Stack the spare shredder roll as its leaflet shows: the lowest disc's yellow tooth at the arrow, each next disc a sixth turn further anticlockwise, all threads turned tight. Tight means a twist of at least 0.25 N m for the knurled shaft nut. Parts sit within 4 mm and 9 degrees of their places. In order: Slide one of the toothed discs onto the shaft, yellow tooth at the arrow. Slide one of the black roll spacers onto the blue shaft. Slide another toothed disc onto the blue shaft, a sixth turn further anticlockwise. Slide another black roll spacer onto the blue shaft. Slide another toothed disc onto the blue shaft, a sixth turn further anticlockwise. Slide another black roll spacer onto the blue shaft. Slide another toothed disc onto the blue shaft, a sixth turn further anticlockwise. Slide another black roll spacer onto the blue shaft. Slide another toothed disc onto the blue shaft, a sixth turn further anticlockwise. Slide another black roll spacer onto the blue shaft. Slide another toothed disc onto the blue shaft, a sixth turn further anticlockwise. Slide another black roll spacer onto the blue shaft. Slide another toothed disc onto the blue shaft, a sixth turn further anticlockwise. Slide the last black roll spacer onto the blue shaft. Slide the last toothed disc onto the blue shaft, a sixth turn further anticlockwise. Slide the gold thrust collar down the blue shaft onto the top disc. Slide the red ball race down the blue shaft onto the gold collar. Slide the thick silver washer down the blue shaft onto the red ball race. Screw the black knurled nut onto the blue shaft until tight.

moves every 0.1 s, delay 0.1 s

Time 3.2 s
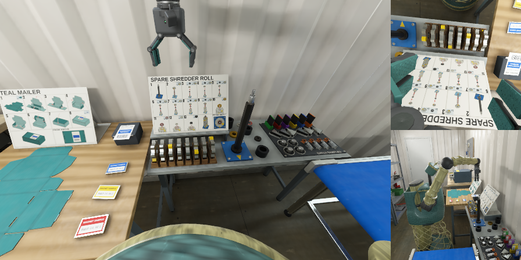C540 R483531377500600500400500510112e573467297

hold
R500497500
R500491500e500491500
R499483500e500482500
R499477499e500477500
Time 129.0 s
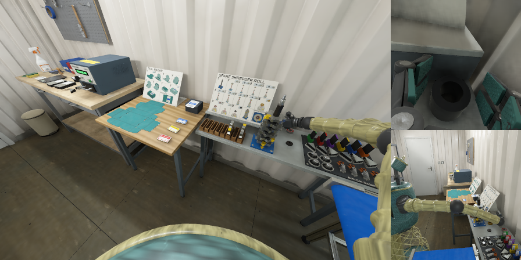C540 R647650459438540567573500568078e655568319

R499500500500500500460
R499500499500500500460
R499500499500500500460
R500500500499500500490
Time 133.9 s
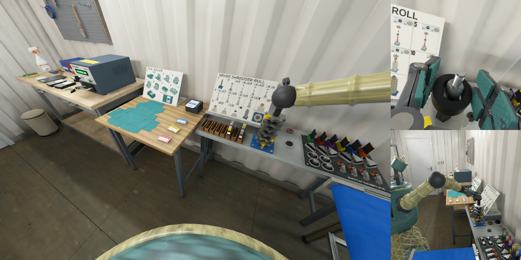C540 R617580411553540575581501442058e655507283

R499529500e498508514
R499530500
R498525499
R499517499
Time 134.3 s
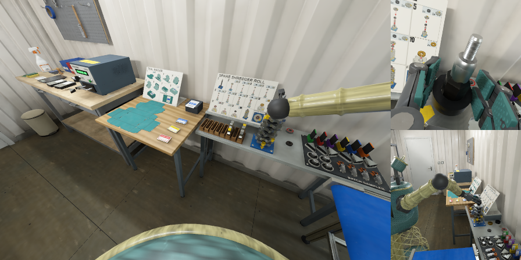C540 R617593411553540575581501442058e655511288

R499508499
R499503500500500500518
R499500499
R499500499
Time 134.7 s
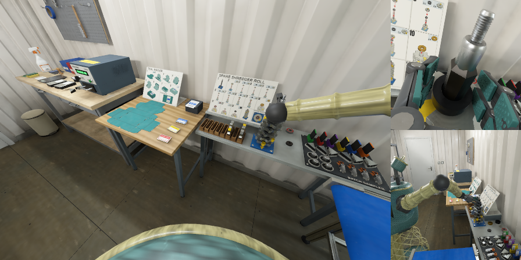C540 R617597412553540575581501442071e655513291

hold
hold
R494495492
R486492484499500500491
R475492477496500502500
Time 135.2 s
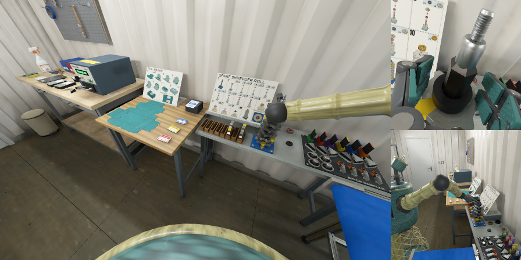C540 R616596410553540575581501442076e655513289

R465497475492499505476
R457506477486498508500
R453515483482498511478
R454520493480497513500
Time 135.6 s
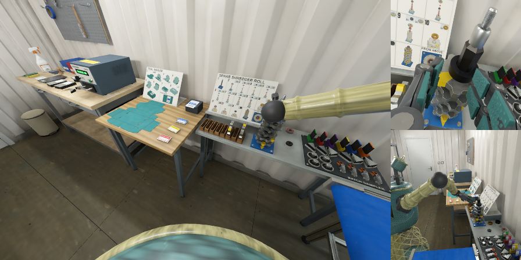C540 R602596400549552570582500443047e652508289

R460523503479497513492
R470525517479497513500
R479526530479497514500
R487527541479496514500
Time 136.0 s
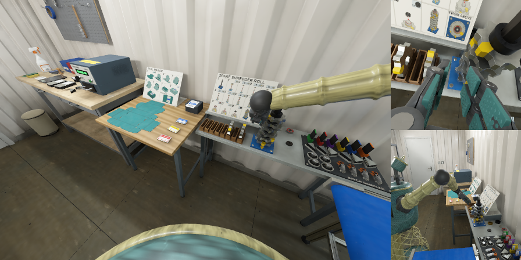C540 R586605401535578552585498447028e645507298

R493529546480496513500
R497534542481497513500
R498537533482497513500
R500533520486497510500
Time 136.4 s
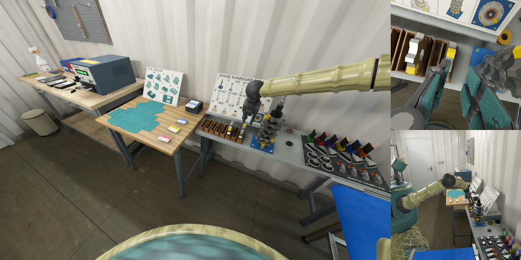C540 R582618418517595527587498451028e640518314

R501525510491498507500
R500513504496499504500
hold
hold
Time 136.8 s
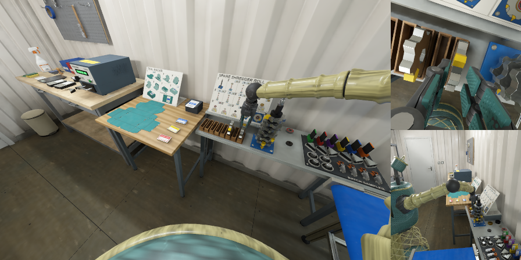C540 R582629424506599512589500454028e639529322

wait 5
R500499500
hold
hold
hold
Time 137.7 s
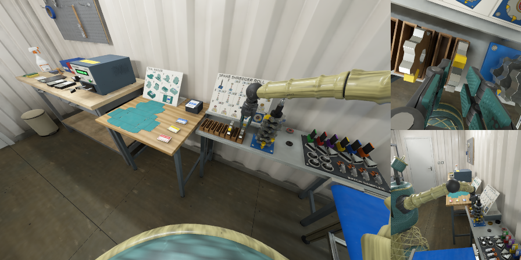C540 R582629424506599512589501454028e639529322

R500506500
R500512501
R500516501
R501515501
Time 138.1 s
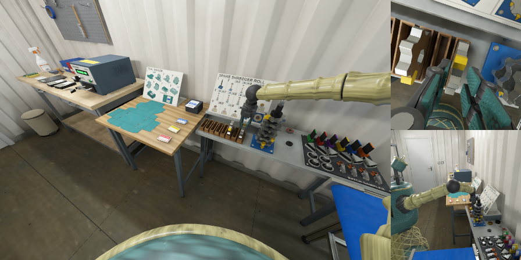C540 R582632424506599512589501454028e639530323

R501510500
R500504500500500500472
hold
R499500500
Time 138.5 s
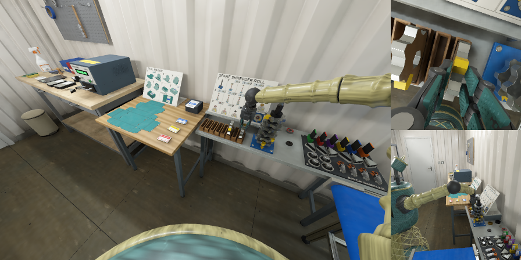C540 R582636424506599512589500454018e639532324

hold
hold
R500489500
R500476500
R499456500
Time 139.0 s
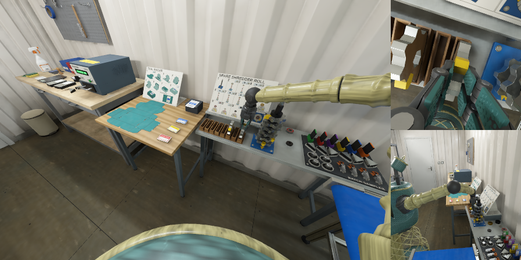C540 R582634424505599511589500454018e638532323

R498439498502499498500
R499431496503496495500
R500432494505492492500e500470480
R501436491508488488500e500469477
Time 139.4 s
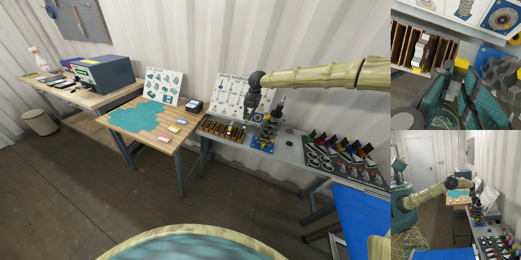C540 R583611423509599514591497458018e639522318

R502439488509485486500e500466473
R502444485510483484500
R503450485511483483500
R505456485511483483500
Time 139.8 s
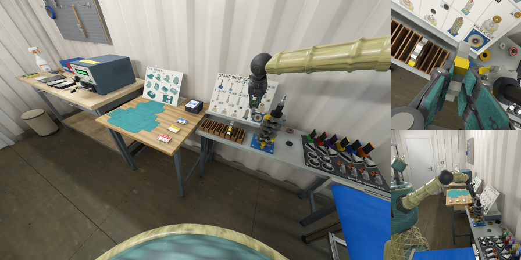C540 R584588418525591532596481478018e639509307

R505458485510483483500
R506459484510483483500
R506462485510483483500
R507460484511483482500
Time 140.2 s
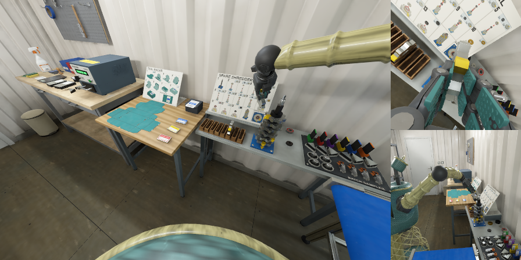C540 R587571412535577553592460497018e641499294

R508462484511483482500
R510467485510483483500
R514474486510483482500
R518483488511484482500
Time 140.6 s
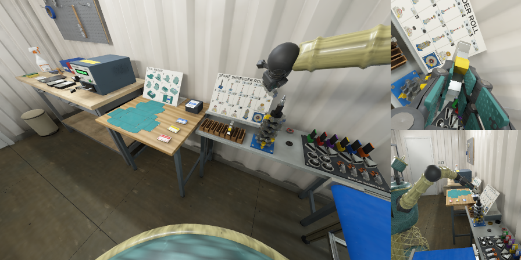C540 R592557406536558573577437512018e648496279

R521491488511485482500
R523498489512485482500
R524502490512485482500e536538471
R525505491511485481500e537546470
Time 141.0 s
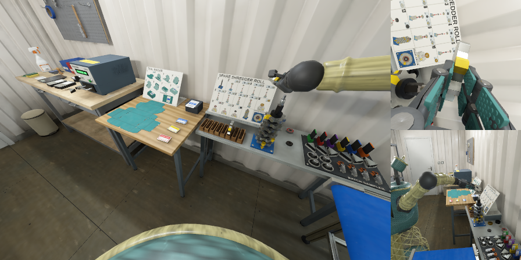C540 R601555402529535589554417515018e661505265

R526508492511486481500e536551470
R523511493512486482500e534556470
R520513494512485482500e530559471
R517518495512485482500e526561473
